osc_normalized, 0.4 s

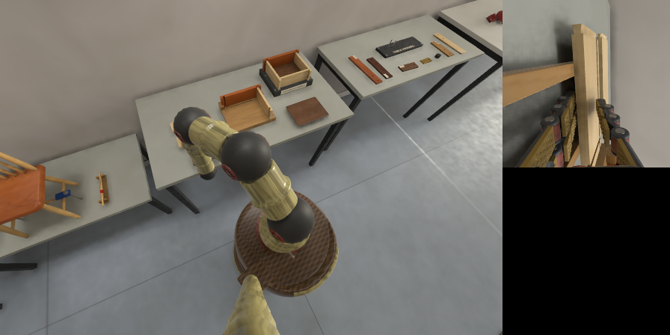R 719 -14 33, 91 -26 -31, 29 -9 95, 29. Base. Camera 27 153 990, 33 -28 -90, -64 -77 0

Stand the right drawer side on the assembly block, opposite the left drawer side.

[0.018, -0.003, 0.050, 0.000, 0.000, 0.000, 0.57, 0.000, 0.000, 0.000]
